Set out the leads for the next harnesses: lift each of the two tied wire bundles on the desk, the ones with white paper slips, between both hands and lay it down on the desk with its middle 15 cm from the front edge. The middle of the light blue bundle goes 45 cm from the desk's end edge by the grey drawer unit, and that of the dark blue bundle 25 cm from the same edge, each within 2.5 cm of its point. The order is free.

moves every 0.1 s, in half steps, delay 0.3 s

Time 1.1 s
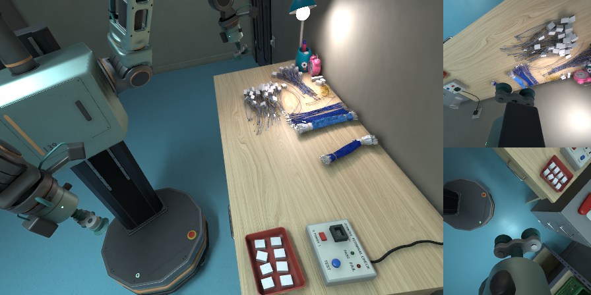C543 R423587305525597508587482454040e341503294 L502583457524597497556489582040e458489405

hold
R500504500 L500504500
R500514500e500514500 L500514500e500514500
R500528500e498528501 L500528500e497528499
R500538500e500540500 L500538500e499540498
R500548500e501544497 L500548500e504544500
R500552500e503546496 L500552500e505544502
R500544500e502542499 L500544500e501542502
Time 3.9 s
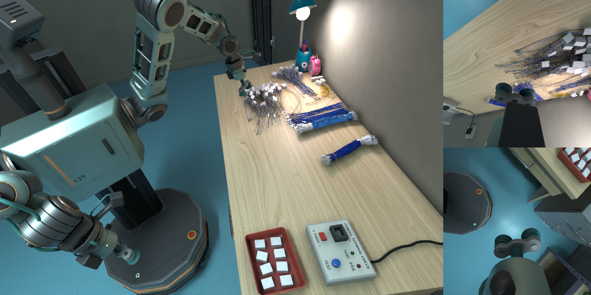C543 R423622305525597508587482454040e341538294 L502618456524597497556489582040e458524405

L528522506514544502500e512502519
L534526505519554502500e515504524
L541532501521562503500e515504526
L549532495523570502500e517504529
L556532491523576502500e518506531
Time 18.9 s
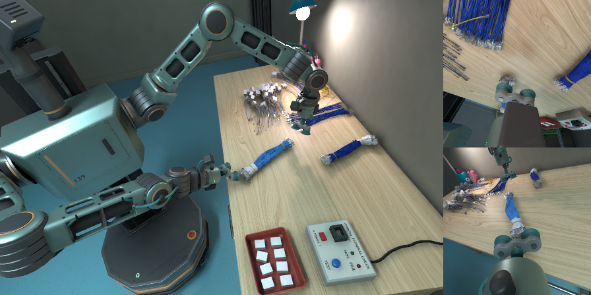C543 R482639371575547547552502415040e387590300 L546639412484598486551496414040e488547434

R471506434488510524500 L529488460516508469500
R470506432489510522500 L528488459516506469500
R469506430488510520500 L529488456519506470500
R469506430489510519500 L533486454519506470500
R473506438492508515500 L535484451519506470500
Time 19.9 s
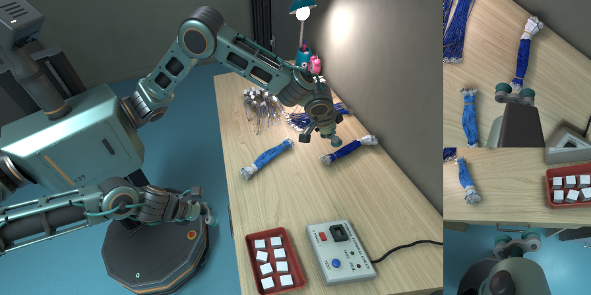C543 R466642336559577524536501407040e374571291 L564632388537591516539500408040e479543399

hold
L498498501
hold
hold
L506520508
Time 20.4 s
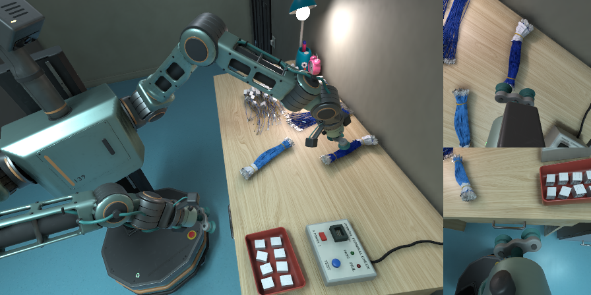C543 R465642333559577524536501407040e371571288 L566631384538591517540501408040e480545395

L512542514499500498500
L518558518
L519562520
L518560518
L515556512
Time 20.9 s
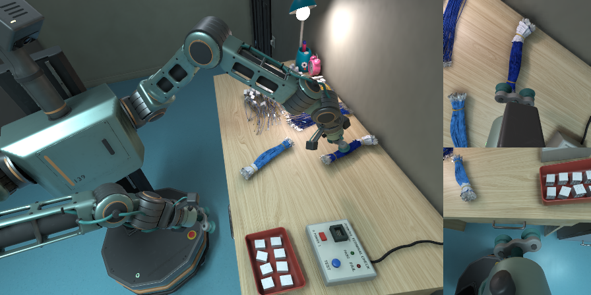C543 R465642333559577524536501407040e371571289 L568637386539591517540500408040e482548396

L512546510
L510532506
L505516502
hold
hold
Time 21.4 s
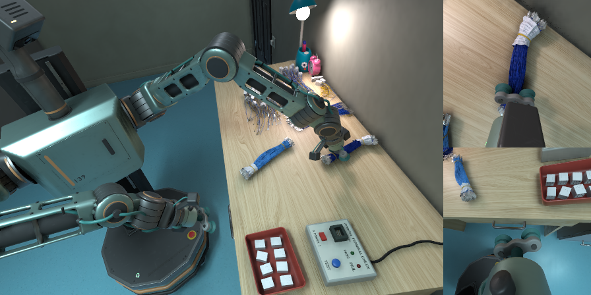C543 R465642333559577524536501407040e371571289 L572651390539591517540500408040e489558396

hold
L501512502
L498516501
L486514494
L473514487499502503500
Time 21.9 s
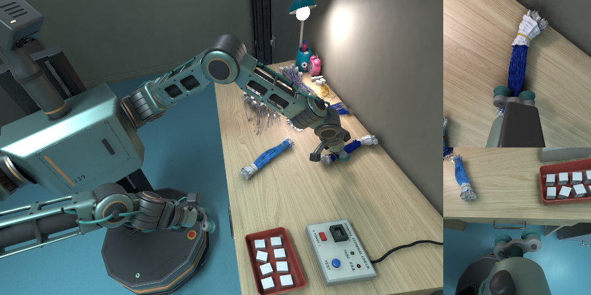C543 R465642333559577524536501407040e371571289 L573653390539591517539500408040e490560396

L456514475
L441512467498500505500
L431512461497500508500
L427512459497500508500
L426512457496500506500
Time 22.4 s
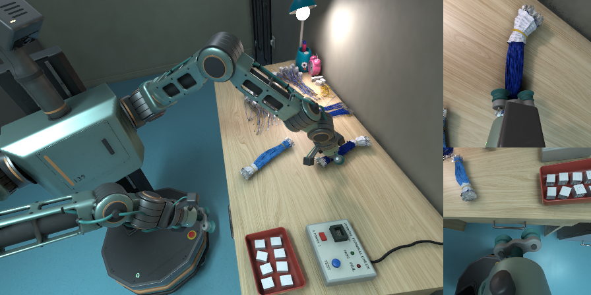C543 R465642333559577524536501407040e371571289 L566654386538591516538500408040e488557395

L427512459497502508500
L427512459497502508500
L426512457496502509500
L425512458496500509500e475484481
L425514458496500509500
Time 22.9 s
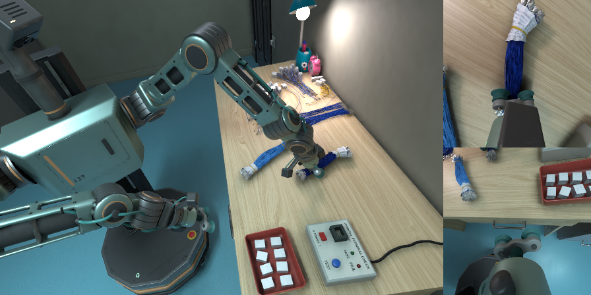C543 R465642333559577524536501407040e371571289 L546654375533594513538500407040e481549391

L425512459496502509500
L426512461497502508500
L426512461497502508500
L425514462497502508500
L432514467497500508500
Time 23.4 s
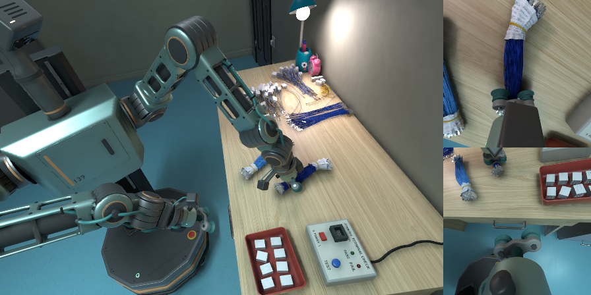C543 R465642333559577524536501407040e371571289 L529654365527596510537499407040e474544388

L443514471
L455514478498500505500
L465514484
L480514492
hold
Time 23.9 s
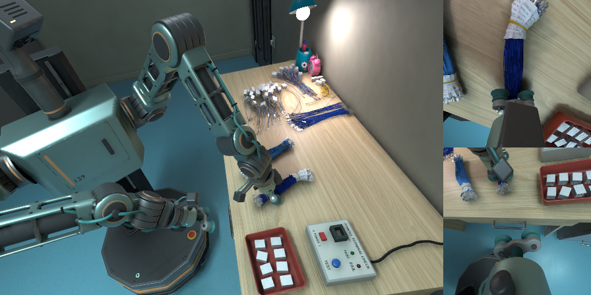C543 R465642333559577524536501407040e371571289 L509654355521597508536499407040e468540384

hold
R511500503 L496488500
R521500510501498497500 L501464502500500504500
R527500518502498495500 L526450516495498512500
R531500520503498492500 L551452530489498522500
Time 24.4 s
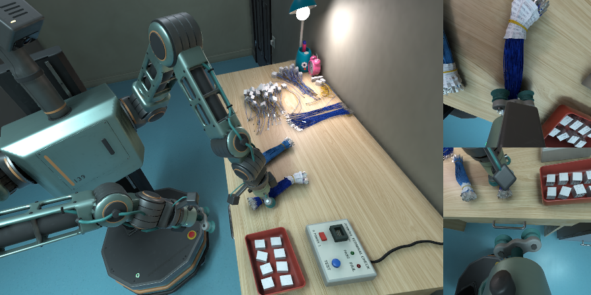C543 R465642333559577524536501407040e371571289 L506654353520598507536499407040e466539384

R540500525503496489500 L569470539487496527500
R543500527506494486500 L577492541487496531500
R545500526506494486500 L575502541487496531500
R548502527506496486500 L572502540486496530500
R546506528506496486500 L573500541486496530500
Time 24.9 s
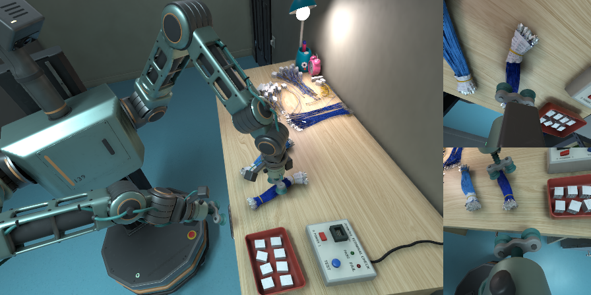C543 R472642338563573527539501408040e376575292 L515644359506600501538498408040e472536397

R538514526506496486500 L575500542487496531500
R529526517504496487500 L581502544489494531500
R519532511503498489500 L581508544489496528500
R510532506504498494500 L562528538491498518500
R505530504 L540546525496498509500
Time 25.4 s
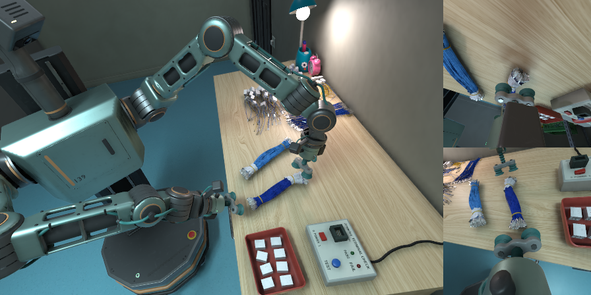C543 R485644346571561534543500410040e382583295 L538644371473595486542499409040e489551412

R501524502501500497500 L516548510
R500520500 L503542501
L497524499
R500504500
L499500498
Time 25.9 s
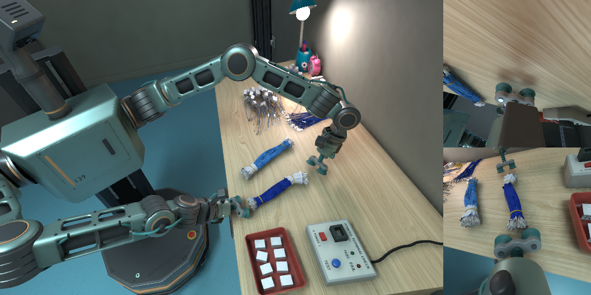C543 R488652347573558536544500410040e384592296 L550653378462591482544500410040e500571415

hold
L498500496
R507498505500504500500 L488498490500502500500
R514498511500506500500 L480498483500506500500
R521498514500508500500 L475500477500508500500
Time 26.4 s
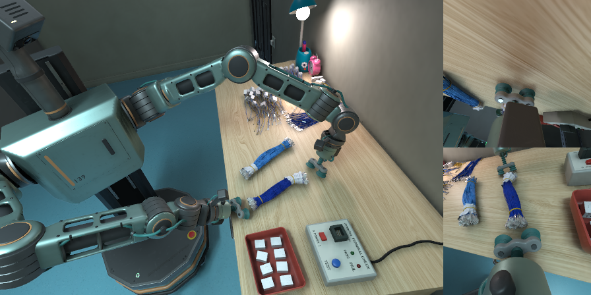C543 R488653347573558536544500410040e385593296 L550655378462591481544500410040e500572415

R521498514500508500500 L472500476500508500500
R520500512 L473498482
R518500509 L476498488
R512498505 L480500492
R507498505
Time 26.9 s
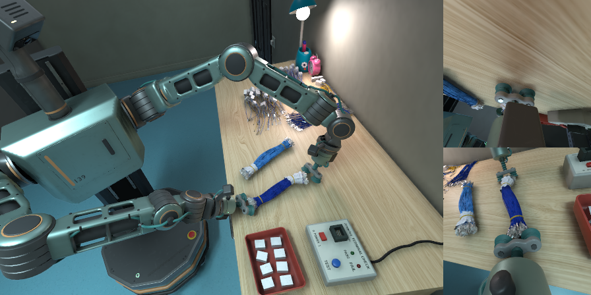C543 R492653349575558532539500408040e388593300 L545655373461591483539500408040e499569413

R501498502
L498498501
R501494502 L497492499
R501484502 L499484498
R502466499 L498468496
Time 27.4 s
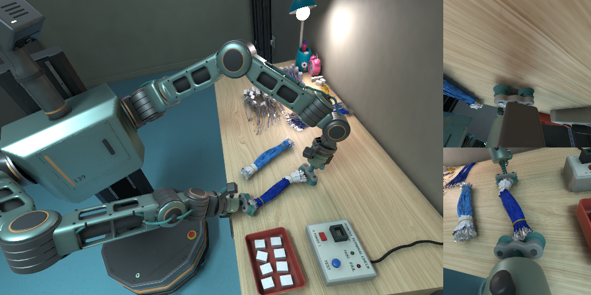C543 R494653350575558532539500408040e390594302 L541655371462591484539500408040e498567412

R503452496 L496454493
R501446493 L495446487
R501448488 L498446483
R501460488 L498458483
R502472490 L498472487
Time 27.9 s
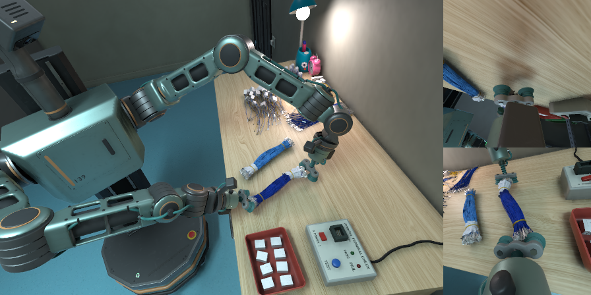C543 R495645349575558532539500408040e389590302 L541648371462591484539500408040e496563413

L498486492
R501494502
L497498499
L497498499
R501498502 L497498495
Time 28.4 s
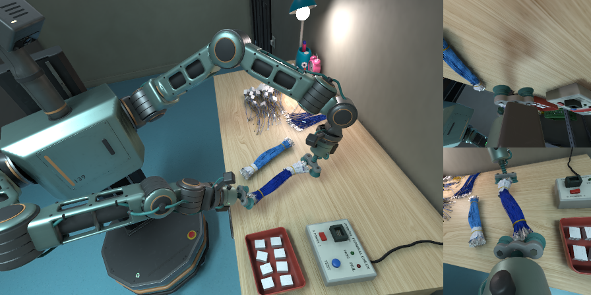C543 R495638347575558532539500408040e387584301 L541640368462591484539500408040e494559412

R500498491500502500500 L497498481500504500500
R499500480500506500500 L497500463500508500500
R498512474500512500500 L499514449500510500500
R498526474500514500500 L501528445500514500500
R499542485500510500500 L502544461500510500500
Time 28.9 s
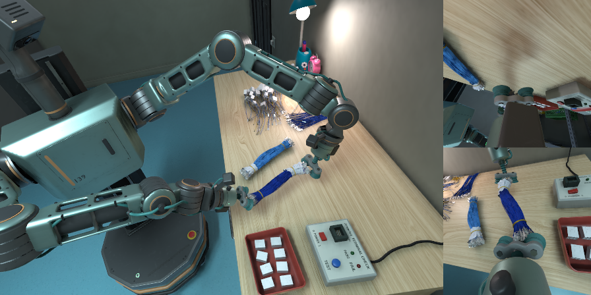C543 R495638346576558531538500407040e387584300 L541640366461591484538500407040e494560411

R500552496 L499552480500504500500
R501548502 L497548495
R502540504499500498500 L496540497
R501530502 L496528497
R501522502 L497520499
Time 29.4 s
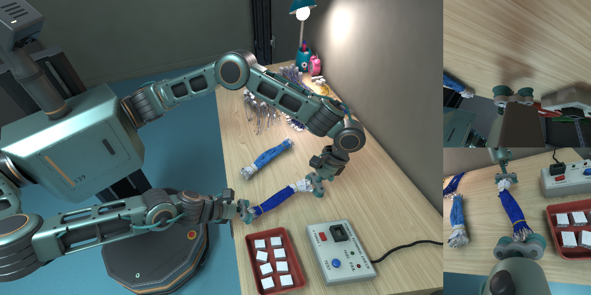C543 R494647340578558524529500404040e386589298 L542650356460591488529500404040e496569402

L497510499
R502504504 L497504499
hold
hold
R488488499 L513490504
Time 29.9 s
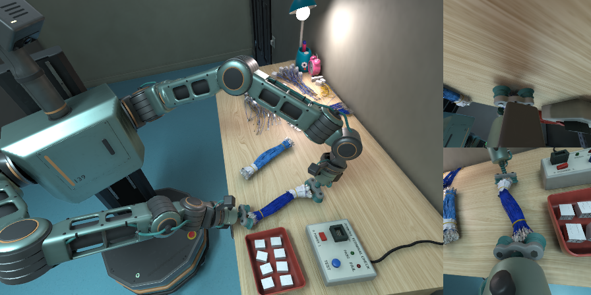C543 R494653340579557523528500404040e387594298 L541656356460591488529500404040e498574401

R475474495501500502500 L529476508
R473452491500502504500 L528452511501500497500
R475434490499504507500 L519428511504500494500
R474426493497508513500 L501418520505498484500
R476426492496514518500 L484420531508498476500
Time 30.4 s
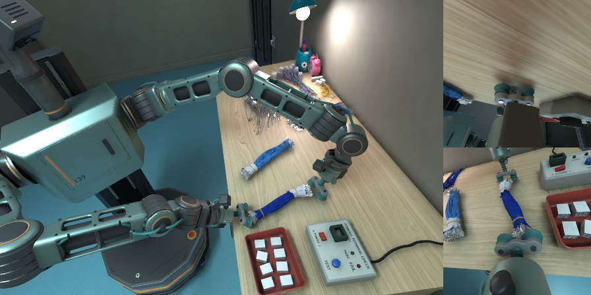C543 R490650339578558523528500404040e385592296 L545652357460591488529500404040e498575401

R474432493495518521500 L473430540511498472500
R473440491495518521500 L471444544511498474500
R478450491497514515500 L475456540508498480500
R483462493498508510500 L480466531504500487500
R489480497498504505500 L489482517504500494500
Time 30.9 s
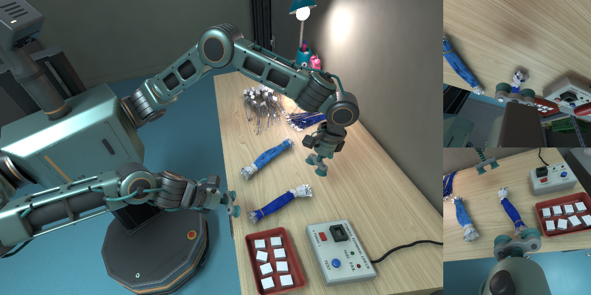C543 R484631337572569513517501401040e381574297 L543632365478597493530500405040e489553404

hold
hold
hold
hold
hold
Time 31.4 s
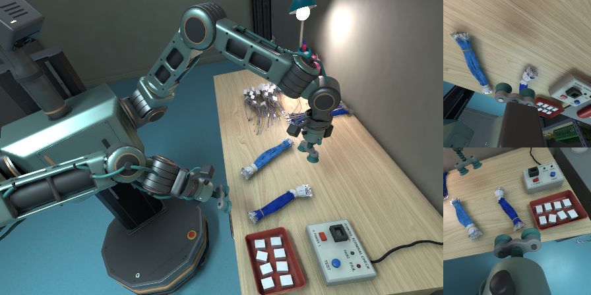C543 R480624336568573508511500401040e380566300 L539626370487599496531500405040e480541407

L499500498
L498500496
hold
hold
hold
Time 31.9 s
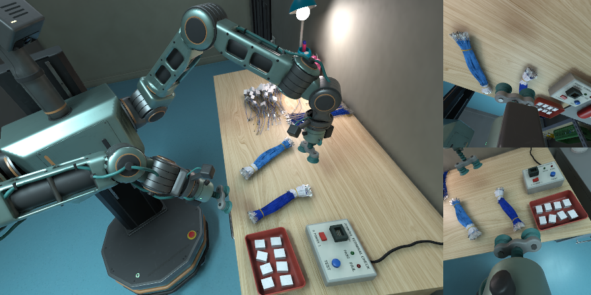C543 R480624336567573508511500401040e380566300 L539627370486599496531500405040e480541407

hold
hold
hold
hold
hold
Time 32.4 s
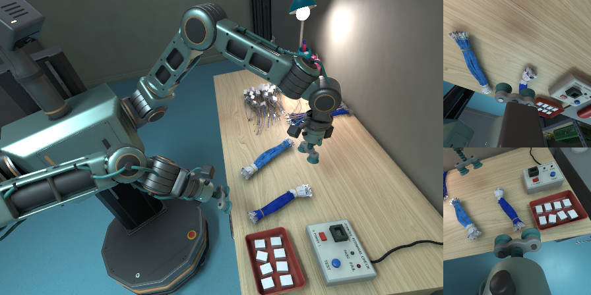C543 R480624336567573508511500401040e380566300 L539627370486599496531500405040e480541406

hold
hold
hold
hold
hold
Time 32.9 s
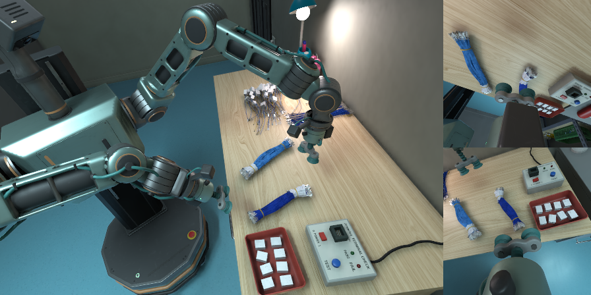C543 R480624336568573508511500401040e380566300 L539627370486599496531500405040e480541406

hold
hold
hold
hold
hold
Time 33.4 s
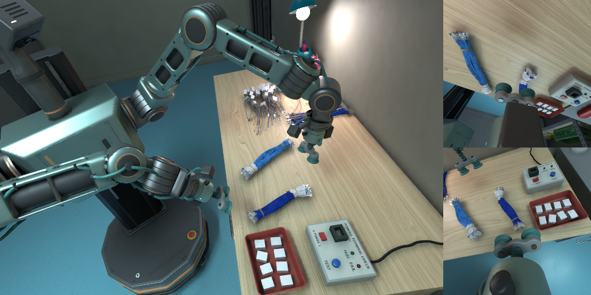C543 R480624336568573508511500401040e380566300 L539627370486599496531500405040e480541406

done
